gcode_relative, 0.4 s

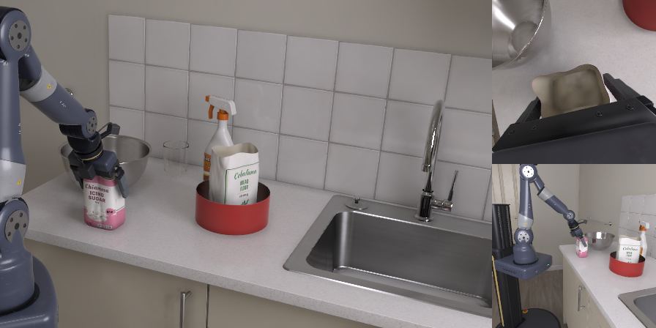R 344 277 100, 33 32 -89, 70 -71 0, 110. Camera -10 -1306 762, 40 85 -34, 91 -41 6

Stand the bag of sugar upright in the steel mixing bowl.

G91 G1 X-0.1 Y0.0 Z0.3 A0.0 B0.0 C0.0 S80.0
